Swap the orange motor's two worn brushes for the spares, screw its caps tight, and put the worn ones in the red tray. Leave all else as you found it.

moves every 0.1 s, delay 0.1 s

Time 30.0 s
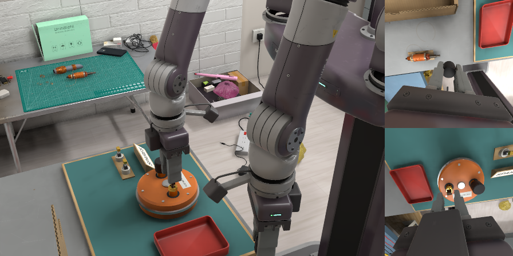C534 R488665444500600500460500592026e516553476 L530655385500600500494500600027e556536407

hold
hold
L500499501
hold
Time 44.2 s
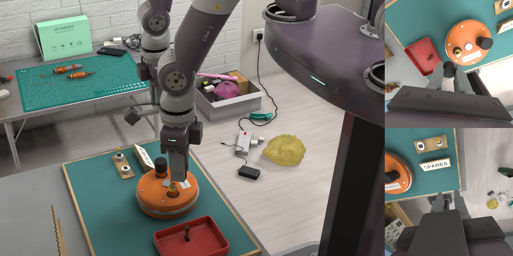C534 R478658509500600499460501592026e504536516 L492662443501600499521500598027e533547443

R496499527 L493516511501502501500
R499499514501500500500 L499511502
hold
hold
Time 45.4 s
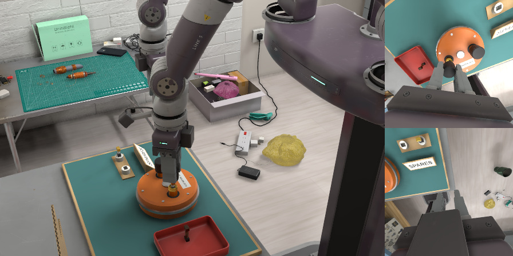C534 R477658516500600500460500592026e503536520 L489666445500600500523500597027e531551444

hold
L501504501
L501508501
L501510500500499500500
L501509499
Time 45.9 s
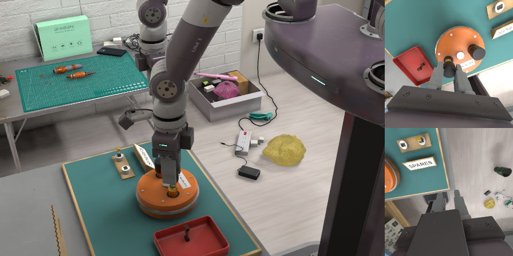C534 R477658516500600500460500592026e503536520 L490669446500600500523500597027e530554445

L501509499
L501508500
L501505500
hold
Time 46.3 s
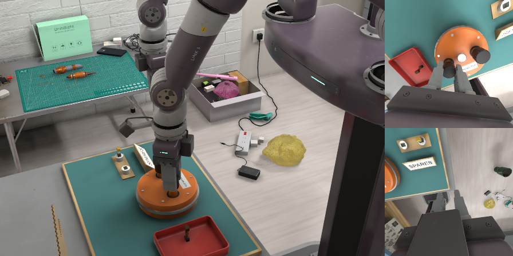C534 R477658515500600500460500592026e503536520 L489672445500600500522500598027e529556444

hold
hold
hold
L501502500499525500500
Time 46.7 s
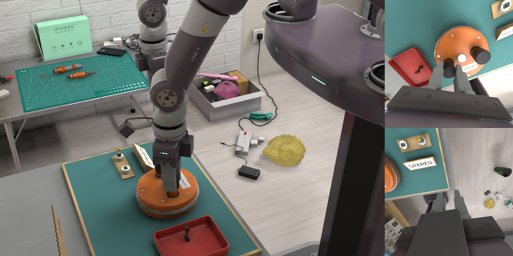C534 R477658516500600500460500592026e503536520 L489672445500600500522500598027e529556444

L501502500499550500500
L501502500499561500500
L501502500499562500500
L501501500499563500500
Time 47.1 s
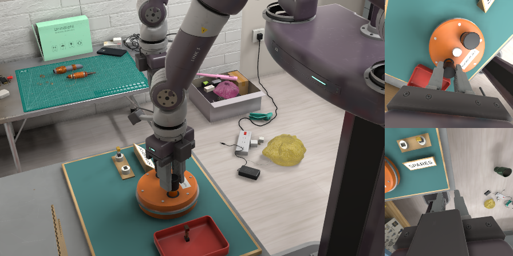C534 R477658516500600500460500592026e503536520 L490672445500600500585500553027e529557444

L501501500499562500500
L501501500499563501500
L500501500499563501500
L500501500499563500500
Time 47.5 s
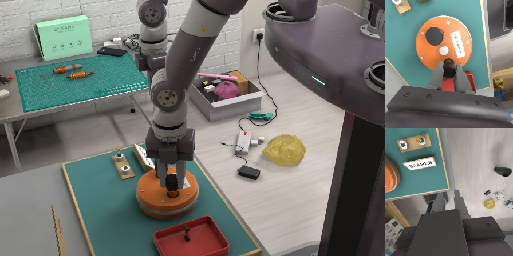C534 R477658516500600500460500592026e503536520 L490673445500600500594500466027e529556445

L500501500500562501500
L500501500500562501500
L500501500499563501500
L499501500499563501500
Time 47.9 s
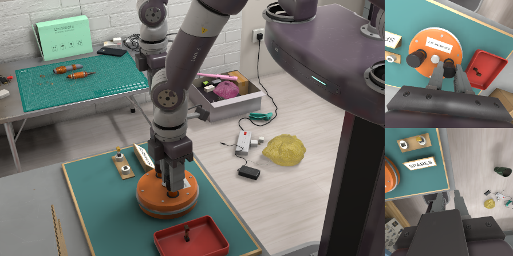C534 R477658515500600500460500592026e503536520 L490673445500600500521500402027e529556444

L499501500500563501500
L499501500500562501500
L499501501499562501500
L499501501499562501500
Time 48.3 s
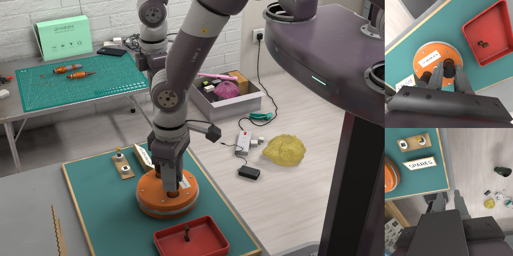C534 R477658515500600500460500592026e503536520 L490673445500600500446500416027e529557444

L499501501500562500500
L500501501500562501500
L500501501500563501500
L500501501499562500500
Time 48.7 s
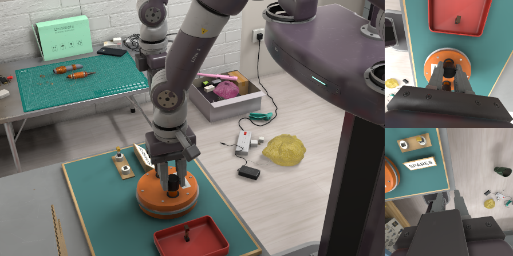C534 R477658515500600500460500592026e503536520 L490673445501600500401501489027e528557444

L500501501500563501500
L500500501500563501500
L501500501499562501500
L501500501500562501500
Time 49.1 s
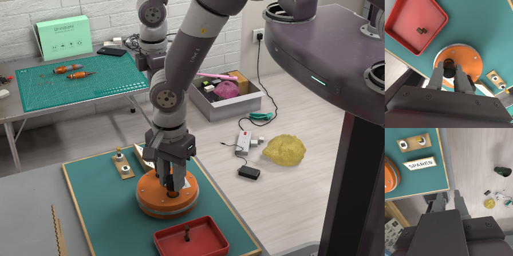C534 R477658515500600500460500592026e503536520 L490673445500600500430500571027e528557444

L501500501500559500500
L501500501500537500500
L501500501500515501500
hold
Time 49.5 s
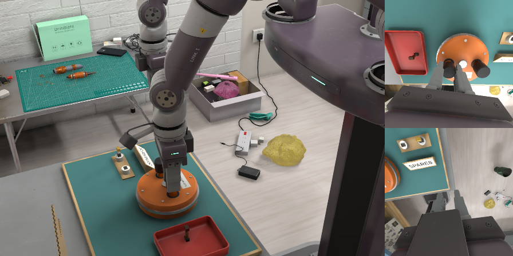C534 R477658515500600500460500592026e503536520 L489673445500600500478500598027e528557445

hold
L501499500
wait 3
L501499500500500500510
L501499500500500500509
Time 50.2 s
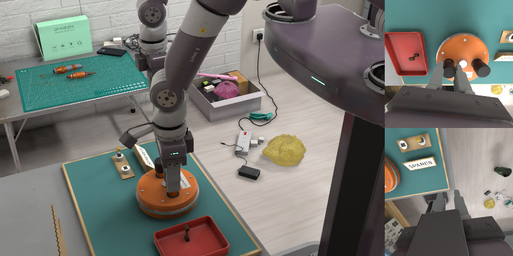C534 R477658516500600500460500592026e503536520 L489673445500600500479501598032e528557445

hold
hold
L501499500500498500506
L501500500501480500500
